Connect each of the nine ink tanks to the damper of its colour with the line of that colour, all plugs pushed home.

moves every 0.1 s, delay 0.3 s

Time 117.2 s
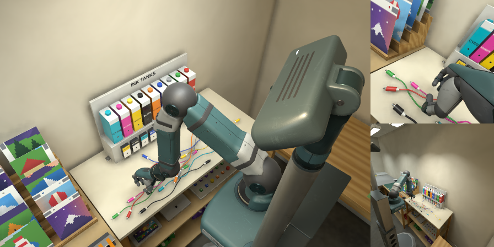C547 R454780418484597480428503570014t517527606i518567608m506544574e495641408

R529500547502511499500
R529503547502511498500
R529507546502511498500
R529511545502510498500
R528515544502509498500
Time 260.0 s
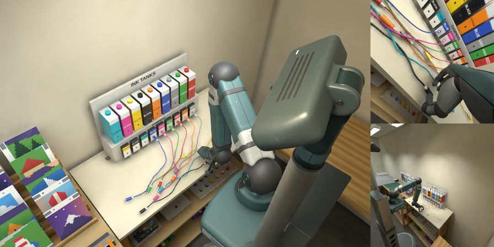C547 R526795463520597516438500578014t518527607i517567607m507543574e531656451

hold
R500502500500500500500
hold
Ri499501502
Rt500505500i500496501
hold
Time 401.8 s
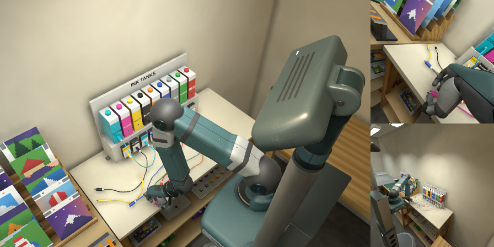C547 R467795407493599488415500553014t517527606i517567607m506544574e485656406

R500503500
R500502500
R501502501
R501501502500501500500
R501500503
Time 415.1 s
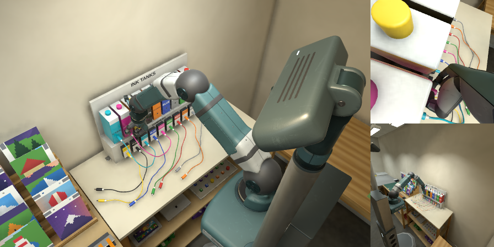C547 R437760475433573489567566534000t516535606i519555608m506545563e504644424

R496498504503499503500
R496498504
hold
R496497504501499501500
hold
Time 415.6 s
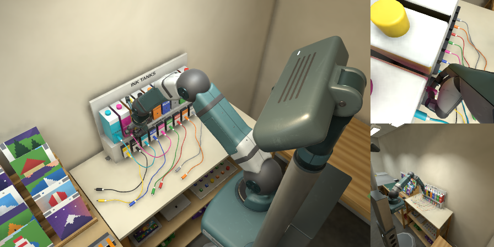C547 R436760476429570491562568540000t516535606i519555608m506545563e504643424

hold
hold
R498499502500500500500t504519489i505479485
R499500501t501507497i501492496
Rt500499500i500501500
R499500500t500497500i500503500
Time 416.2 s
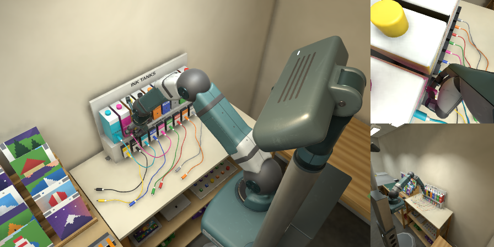C547 R436760476429570492561568541000t516535606i519555608m506545563e504643424

R503501496502498501500t500495500i500504500
R507501492503496502500t501494501i499506499m500499505
R510501490503495502500t501496500i499506499m500500506
R509501491503496502500t502501499i500503499m500500506
R506501495502498501500t501503499m500500506
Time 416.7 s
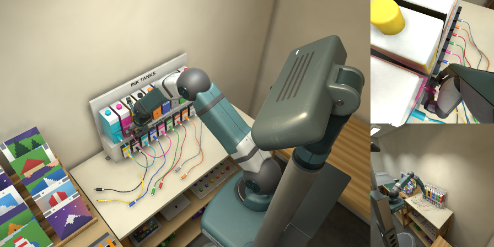C547 R437760475428569492560568542005t516532607i518558609m506545563e505642424

R502500498i500499500m500500502
Rm500500502
Rm500500502
R500500500m500499503
Rm500500502
Rt501504500i501495500m500500501
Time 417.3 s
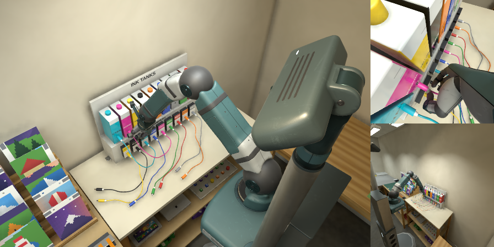C547 R440761472427568491556567548008t517531606i518563608m506544571e506639422

hold
Rt500504500i500495500
Ri500495500
Rt500502500i501495500
Rt500497500i501495500
Rt500498500i500499500
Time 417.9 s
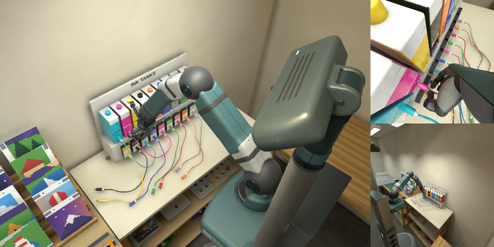C547 R440761472427568491556567548002t518534606i519559608m506544574e506639422

Rt500501499i500497498
Rt501506497i501495496m500500497
Rt501509496i501492495
Ri501493496m500500497
Rt501508496m500500497
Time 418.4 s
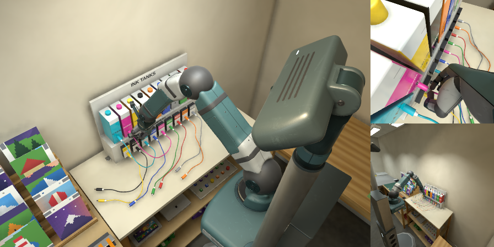C547 R440761472427568491556567548000t517534606i519554608m506544574e506639422

Rm500500497
Ri502492496m500500497
Rm500500497
hold
Rt501507497m500500497
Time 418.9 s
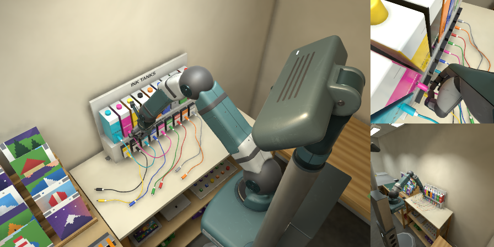C547 R440761472427568491556567548000t518536606i519553607m506544569e506639422

Rt501507498i498495498m500500497
hold
Rt501507497m500501498
Rt501508497
R500500500
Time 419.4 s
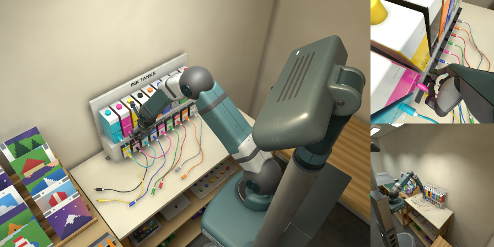C547 R440761472427568491556567548000t518540605i523549606m506544565e506639422

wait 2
Ri497496497
Rt500507496
Ri498496496
Rt501503497i499498497m500500501
R499501500t501496499i498506499m500499505
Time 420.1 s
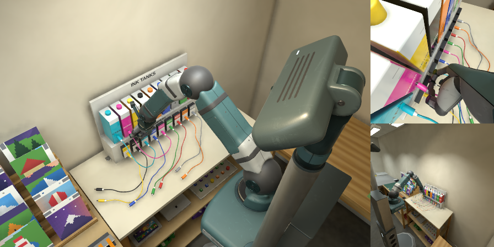C547 R441761472427568491556567548000t517541606i523549607m506545563e507639422

Rt500489502i496513501m500498508
Rt500489502i497514502m500500506
R499501499t500491502i498509502m500500506
R499502498t500497500m500500505
R499502498i499500500
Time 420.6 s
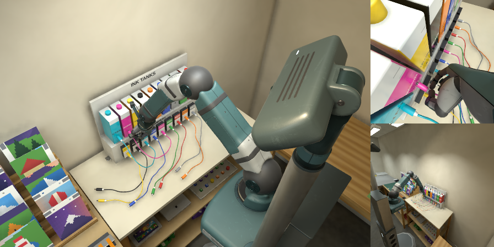C547 R440761472427568491556567548000t517535605i520558607m506543569e506640422

Rt500501500
hold
hold
Rt500501500i499499499
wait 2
Ri500499500
hold
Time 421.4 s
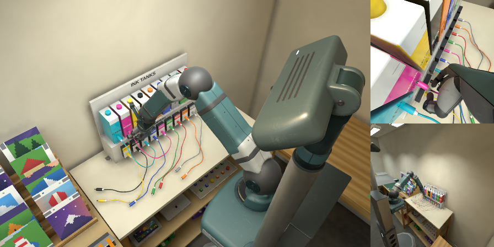C547 R440762471427568490556567548008t517531606i518563608m506543575e506640422

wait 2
Rt500504500i500495500
hold
Ri501495500
Rt501503500i501495500
Rt500502500i500495500
Rt500502500i500495500
Rt500498499i500499499
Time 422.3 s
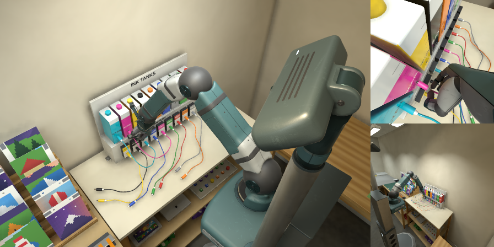C547 R440762471427568490556567548001t517535606i518558608m506543575e506640422

Rt501502498i501497498m500500498
Rt501504498i501495498m500500497
Rt500504499m500500497
Ri500497499m500500497
Ri501496498m500500497
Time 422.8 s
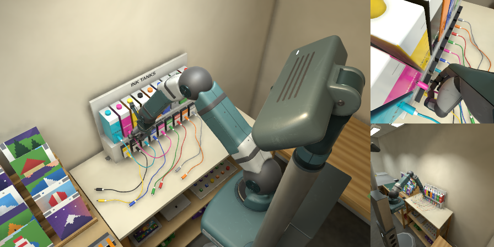C547 R440762471427568490556567548000t518536606i519554608m506543574e506640422

Rt500504498m500500497
Rm500500497
Rm500500497
Rt500505498m500500497
Ri500495497m500500497
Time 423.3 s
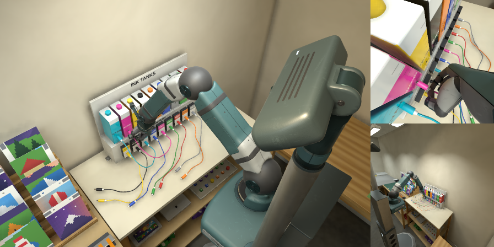C547 R440762471427568490556567548000t518537606i520552608m507544569e506640422

R500499501t500506497i500494496m500500497
R500496502t501509496i502491495m500501498
R500493503t501510495i502491494m500501498
R498495505t501511494i502489493
R495498506t502513493i503488492
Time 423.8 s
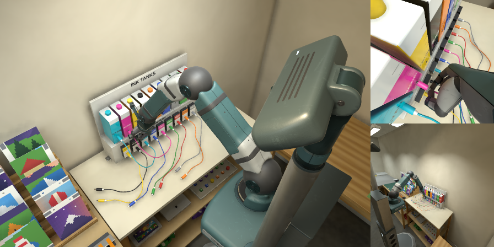C547 R440761471427568490556567548000t518537606i519552608m507544564e506640422

R493499507t502514492i503486491
R492499508t503515491
R491499509
R491499509t503515492
R490498510
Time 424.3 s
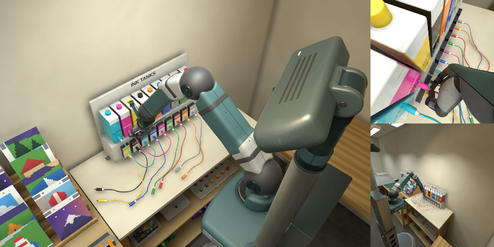C547 R440760472427568491556567548000t517538606i519552607m507545563e506640422

R489498511
hold
hold
R496498503i503485490
R500499498t505511494i503489492m500500501
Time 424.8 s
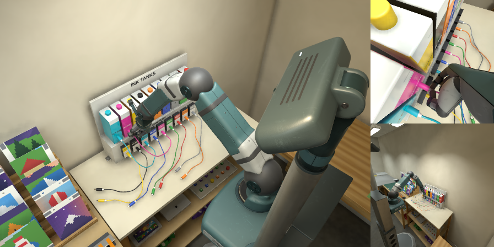C547 R439760473428568490557567548000t514539605i519552608m507545563e506641423

R501500498t504501500i500501497m500498504
Rt503491501i499512499m500499506
Rt502487503i498515500m500499509
R501498500t502486503i498514501
R505492499t500493500i499506501m500500505
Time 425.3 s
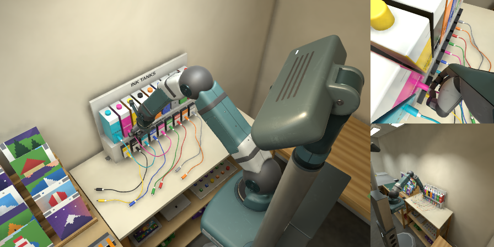C547 R439760473427568491556567548000t515538605i519554607m507543565e506640422

R509484498501500500500t500499499
R510479493503497501500
R507477488505494502500
R501483483506490503500
R495490478507488503500
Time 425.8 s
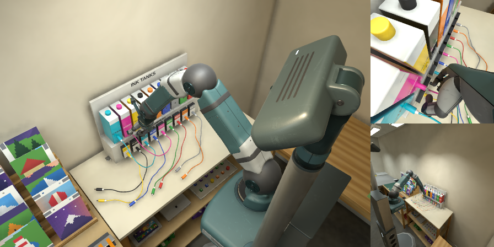C547 R442755472427567491556567549015t517526607i517568608m507543574e509636421

R491497476508486503500
R488501475509486503500
R487504475509486504500
R486507475509486504500
R485510475509486503500
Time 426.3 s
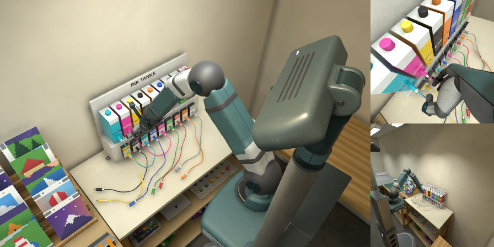C547 R441749463426565485542562566014t517527607i517567608m507543574e513629414

R485511474509486503500
R484512474509486504500
R485514474509486504500
R484515474510486504500
R484517474510486504500
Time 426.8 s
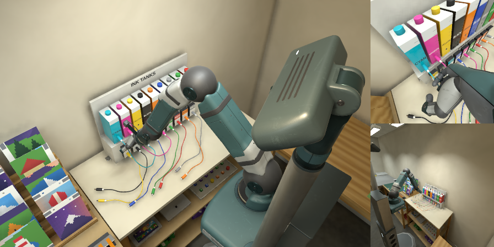C547 R433753448427564475515550585014t517527607i517567608m507543574e507631410

R484519474510487504500
R483520474510487504500
R483522473510487504500
R484523473510487505500
R484525474510488505500
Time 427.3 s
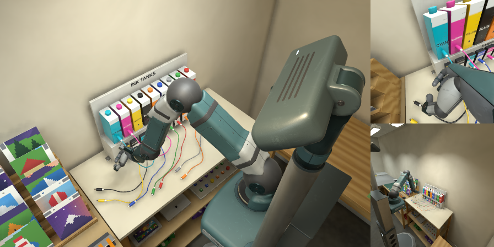C547 R424763434430564468488533594014t517527607i517567608m507543574e498639408

R484527475510488505500
R484531475510488505500
R485532477509490505500
R489530482507492504500
R493526486505494503500
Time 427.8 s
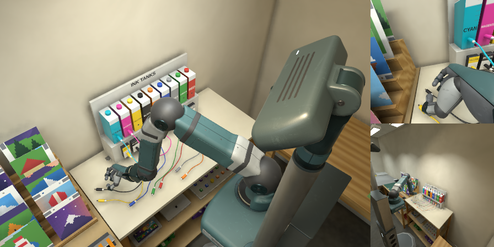C547 R415777420433565465464512592014t517527607i517567608m507543574e485654405

R496519492503497502500
R498513497
R499506499501499500500
hold
R500500500500500500500
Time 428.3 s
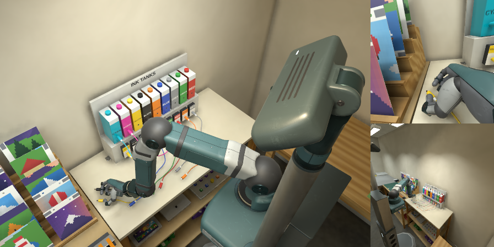C547 R410791412433565464453500588014t517527607i517567608m507543574e477671402

hold
R500501501t500498500i500502500
R496506501
R492512502
R493515501
R495513501
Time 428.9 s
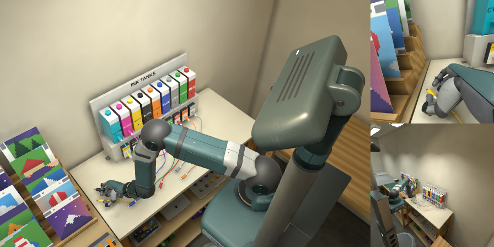C547 R410792412434566464452500588014t517527607i517568608m507543574e477673402

R497509501
R498506501
hold
R499504500m499501501
R499504499
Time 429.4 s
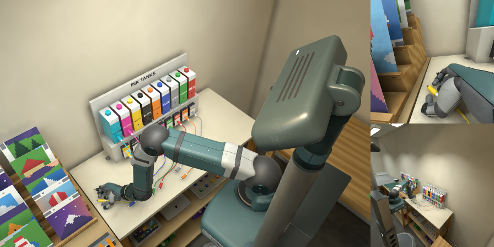C547 R407798412434566464452500588016t517525607i517569608m507543574e476680402

Rm500502502
Rt498500500
Rt499505500i500496501
hold
Ri500495500m500499500
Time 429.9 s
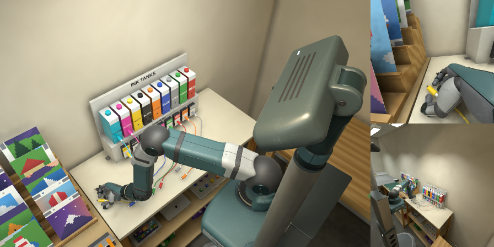C547 R407798413434566464452499588016t518525606i518568607m506543574e476681402

Ri500495500
Ri500495500
Rt499502500i500495500
Rt500503500i501495500m500501500
Rt500504500i501495500
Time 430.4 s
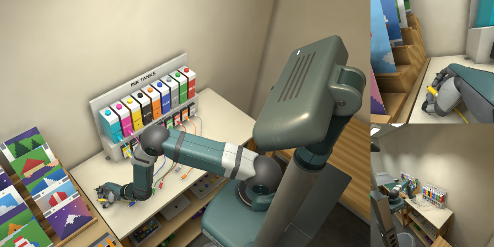C547 R407798413434566464452499588010t518529606i518564608m506543574e476681402

Rt499500500i500499500
Rt499501499i500499499m500500499
Rt499503498i500498498m500500497
Rt500504498i501496498
Rm501500497
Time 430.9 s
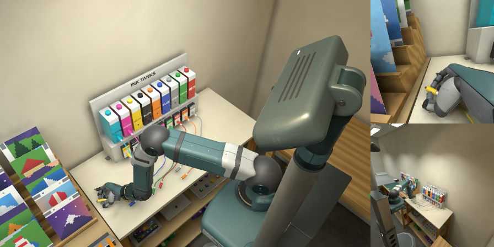C547 R407798413434566464452499588005t518532607i519559608m506544574e476681402

Rt500505498i501494498m501500497
hold
Rm500500497
Rm500500497
hold
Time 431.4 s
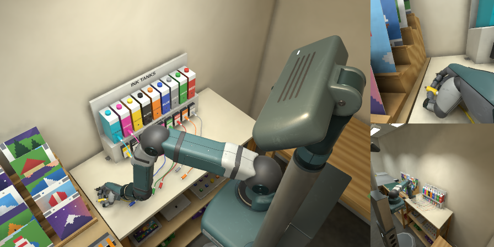C547 R406798413434566464452499588004t519533606i519558607m506545572e476681402

hold
Rt500506497i501494497m500500497
hold
hold
Rm501500497
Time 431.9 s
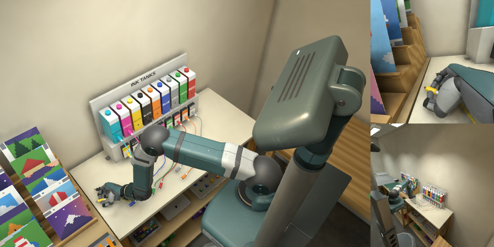C547 R406798413434566464452499588004t519533606i519557608m506546569e476681402

R500503498500499497500
R500503498502498495500
R500503498504496492500
R500503498505494490500t500505498m500499498
R500502498506493489500
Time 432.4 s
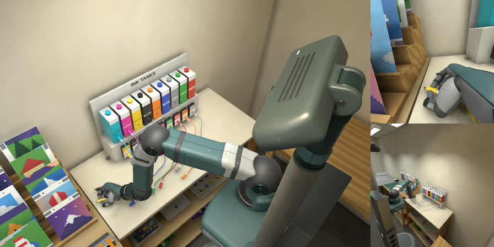C547 R406798413435567464451500587003t519534606i519557608m506547566e476680402

R500502498507492489500
R500502498508490489500
R500502498508490489500
R500502499508489489500
R500502499509489490500
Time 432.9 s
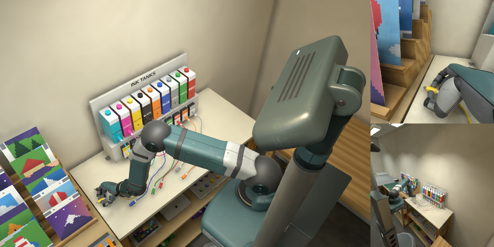C547 R407799413451580466442500582002t518535605i519557607m507546563e477675402

R500502499509488491500
R500502499509488492500
R500502499509488492500
R500502500508488493500
R500502500507489495500
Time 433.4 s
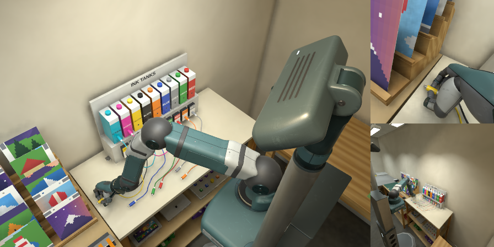C547 R407799413474592472427500568002t519535605i519557607m507546563e477671401

R500502499506491496500
R500502499504493497500
R501502500503495498500
R501502500
R501502500500499499500
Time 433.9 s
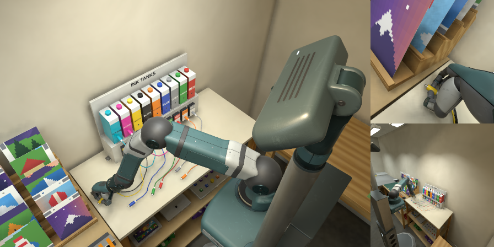C547 R408799413489598482415500552002t519535605i519557607m507546563e477670400

hold
hold
hold
hold
hold
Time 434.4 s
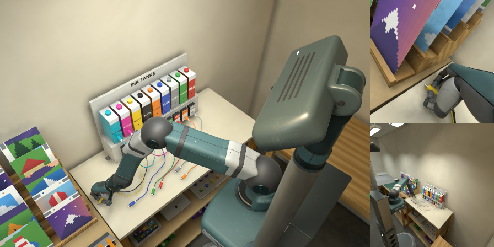C547 R408799413491598485412500548002t519535605i519557607m507546563e477669400

Rt500506498i501493498m500499500
Rt500510495i502490495
R500500500t500512494i502488494
R500497500
R501493500
R501489500t502509496i500492496
R500486500t502505498i499495498m500500499
R500484500
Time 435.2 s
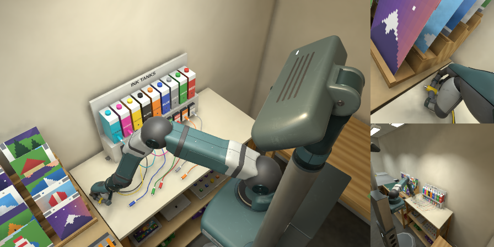C547 R408798413492598484412500548001t517535605i521556607m507545563e478669400

R500486500
R500488500
R500493500
hold
hold
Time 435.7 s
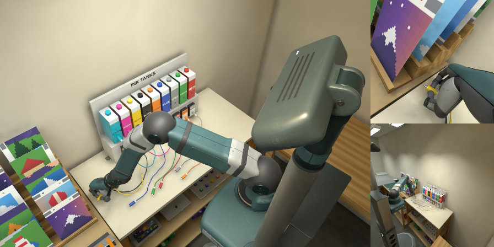C547 R408791413492598484412500548002t518535606i519557608m507545562e480663400

R508498498499502500500
R517494496497504499500
R524491494495506499500
R529490494494508499500
R530487497492511498500
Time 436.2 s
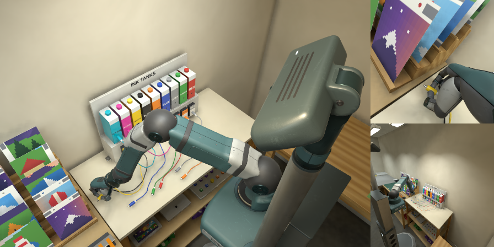C547 R410789413492598483413501550002t518534606i519557608m507545562e481660399

R530486500492512498500
R527486505492513498500t500507497i501493496
R522485509492514498500t500508496i501491495
R519484512492515498500t500507497i501493496
R518483514493515498500t501506498i501494497
